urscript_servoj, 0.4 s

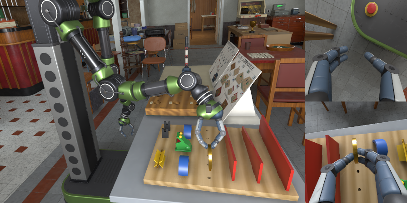R joints 13 26 79 158 58 -19, 674 -470 847, -2 -57 -82, -100 5 0, 4, tips 0 -12 144, 12 10 146, -12 10 146. L joints 60 -8 38 -15 -60 -34, 126 280 381, 22 -11 -97, -93 -34 -17, 40, tips 0 29 146, 12 -28 147, -12 -28 147. Torso joints 560. Base. Camera 608 -1085 1284, -18 90 -40, 98 16 -7
servoj([0.2193, 0.4534, 1.3740, 2.7537, 1.0107, -0.3358]) # right
rq_move(246) # right
set_thumb([0.000, -0.012, 0.144]) # right
set_index([0.012, 0.010, 0.146]) # right
set_middle([-0.012, 0.010, 0.146]) # right
servoj([1.0518, -0.1352, 0.6568, -0.2605, -1.0441, -0.5917]) # left
rq_move(175) # left
set_thumb([0.000, 0.029, 0.146]) # left
set_index([0.012, -0.028, 0.147]) # left
set_middle([-0.012, -0.028, 0.147]) # left
set_torso([0.560])
set_base([0.000, 0.000, 0.0000])

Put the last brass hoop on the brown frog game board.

servoj([0.0320, 0.4210, 1.4971, 2.6382, 1.1772, -0.2035]) # right
rq_move(255) # right
set_thumb([0.000, 0.004, 0.137]) # right
set_index([0.012, -0.004, 0.140]) # right
set_middle([-0.012, -0.003, 0.140]) # right
rq_move(174) # left
set_base([0.000, 0.000, 0.0001])
